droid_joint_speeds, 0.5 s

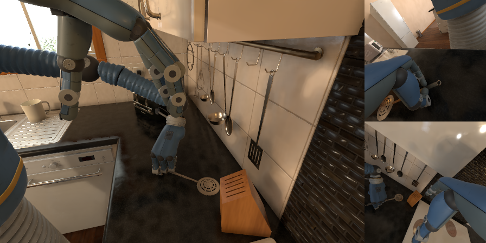R joints 152 40 45 113 -83 -57 63, 650 -239 480, 0 0 -100, 100 0 0, 154, tips 26 -17 196, 37 167 199, 7 168 200, -22 168 194. L joints 84 1 39 28 -8 -77 -118, 740 70 4, 0 0 -100, 55 83 0, 0, tips 29 -55 176, 33 -89 179, 11 -69 104, -18 -67 92. Torso joints 429. Camera 694 -569 611, 18 86 -48, 97 -22 -2

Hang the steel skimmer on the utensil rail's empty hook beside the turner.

[0.00, 0.00, 0.00, 0.00, 0.00, 0.00, 0.00, 0.00, 0.000, 0.000, 0.000, 0.000, 0.000, 0.000, 0.000, 0.000, 0.000, 0.000, 0.000, 0.000, 0.34, 0.06, -0.05, 0.72, 0.14, 0.51, 0.74, 1.00, 0.000, 0.000, 0.000, 0.000, 0.000, 0.000, 0.000, -0.004, -0.004, 0.000, -0.004, -0.005, 0.000]
